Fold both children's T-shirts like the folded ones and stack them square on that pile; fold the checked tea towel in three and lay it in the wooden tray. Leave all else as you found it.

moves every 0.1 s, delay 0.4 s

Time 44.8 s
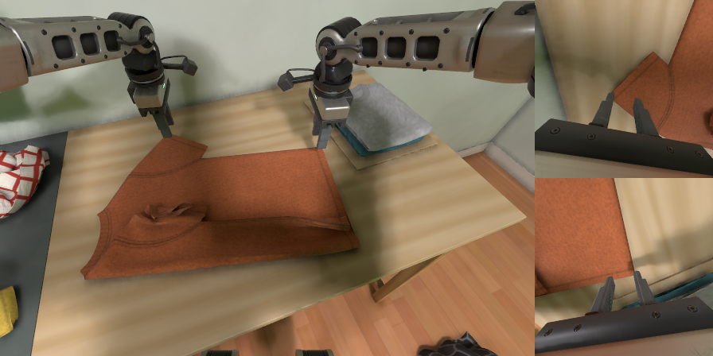C552 R530604360500600500487500599033e574527307 L441605370500600499513499401034e420530304 E500552

hold
hold
hold
R500500500 L500500500
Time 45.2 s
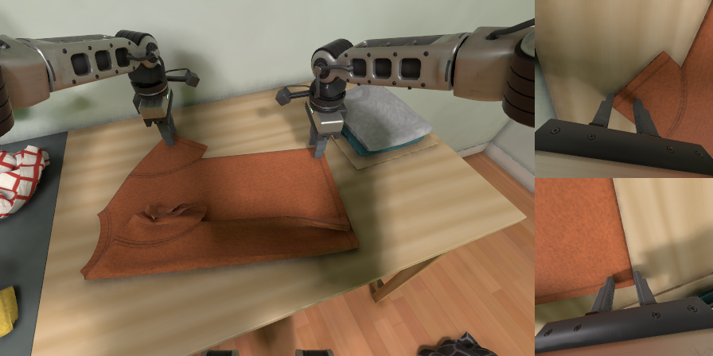C552 R529613360500600500486500599033e571532307 L440613371500600500514499401034e424536305 E500552

R500502500 L500501500
R500503500 L500502500
R500504500
R500504500 L500502500
R500504499
R500505499
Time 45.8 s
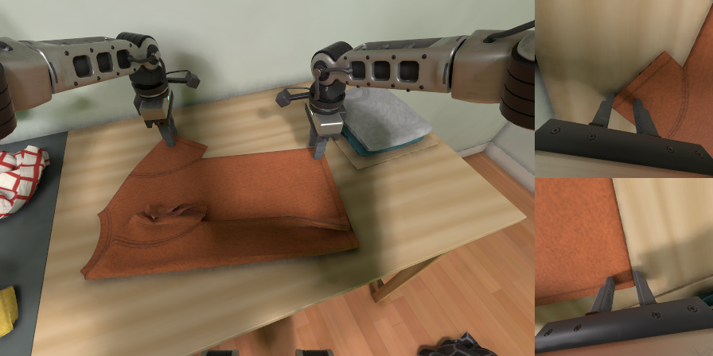C552 R529614361500600500486500599033e571533307 L440614371500600500514500401034e424536305 E500552

L500503500
hold
hold
R500505500500500500496 L500503500500500500496
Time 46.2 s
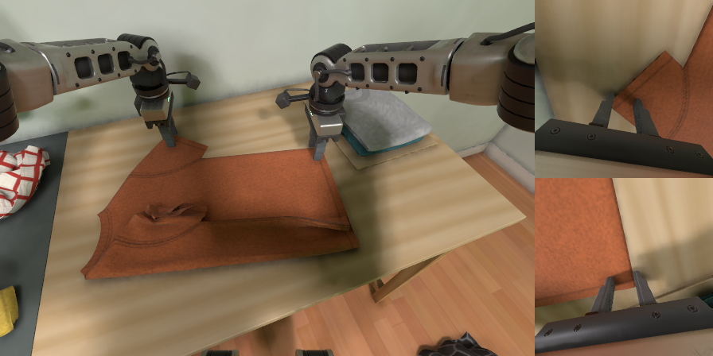C552 R529615361500600500486500599033e571533308 L440614372500600500513500401034e424537305 E500552

hold
R500504500 L500503500500500500496
R500504500500500500496
L500502500500500500496
R500505500500500500496 L500503500
R500504500 L500503500499500500496
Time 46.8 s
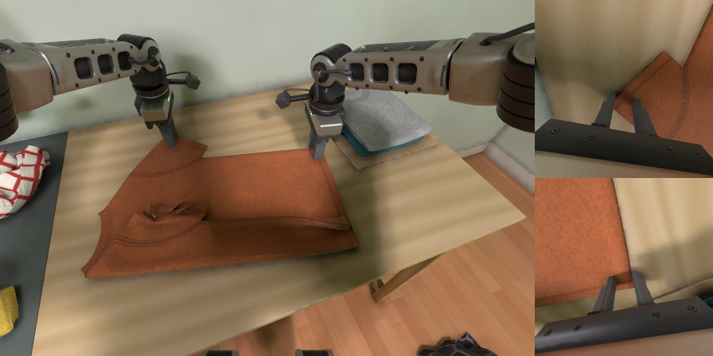C552 R529615361500600500486500599030e571534308 L440614372500600500513500401027e424537305 E500552

R500504500500500500496
L500503500500500501496
R500504500500500500496
L500503500500500500496
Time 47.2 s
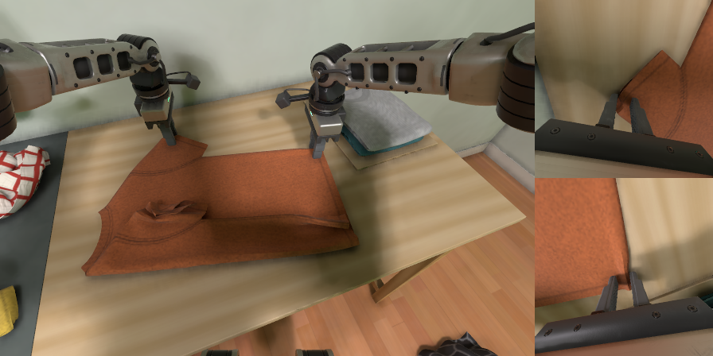C552 R529614361500600500486500599022e571534308 L440614372500600501514501401019e424537305 E500552

R500505500500500500496
L500503500499500500497
R500504500500500500497
L500504500500500500497
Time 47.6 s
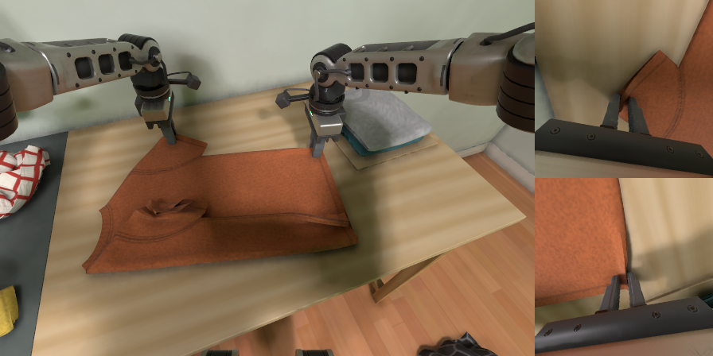C552 R529614361500600500486500599015e570534308 L440614372500600501514501401012e424537305 E500552

R500505500500500500497
hold
hold
L500503500499500500497
